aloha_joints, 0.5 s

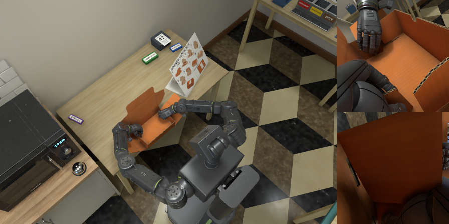R joints 37 45 -56 90 74 -32 -77, 575 -163 802, 63 -1 -77, 2 100 0, 0, tips 15 32 102, 17 42 105, 4 39 104, -11 39 102, -24 40 91. L joints 74 16 -99 47 131 -61 -74, 566 43 820, -15 -3 -99, 2 100 -3, 0, tips 15 -31 104, 17 -45 105, 2 -42 105, -10 -38 100, -21 -40 91. Torso joints 720. Base. Camera -106 399 2437, 36 -33 -87, -70 -71 -2
[1.294, 0.276, -1.732, 0.814, 2.282, -1.072, -1.296, 0.00, 0.015, -0.031, 0.104, 0.017, -0.045, 0.105, 0.002, -0.042, 0.105, -0.010, -0.038, 0.100, -0.021, -0.040, 0.091, 0.652, 0.782, -0.986, 1.564, 1.288, -0.565, -1.347, 0.00, 0.015, 0.032, 0.102, 0.017, 0.042, 0.105, 0.004, 0.039, 0.104, -0.011, 0.039, 0.102, -0.024, 0.040, 0.091, 0.720, 0.000, 0.000, 0.000]

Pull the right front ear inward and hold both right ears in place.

[1.485, 0.491, -1.779, 1.204, 2.282, -0.973, -1.061, 0.49, 0.013, -0.010, 0.105, 0.017, -0.067, 0.106, 0.003, -0.064, 0.105, -0.010, -0.066, 0.102, -0.025, -0.066, 0.092, 0.617, 0.784, -0.986, 1.557, 1.287, -0.496, -1.396, 0.00, 0.018, 0.064, 0.082, 0.015, 0.020, 0.092, 0.004, 0.029, 0.099, -0.011, 0.038, 0.102, -0.023, 0.040, 0.091, 0.719, 0.000, 0.000, 0.000]
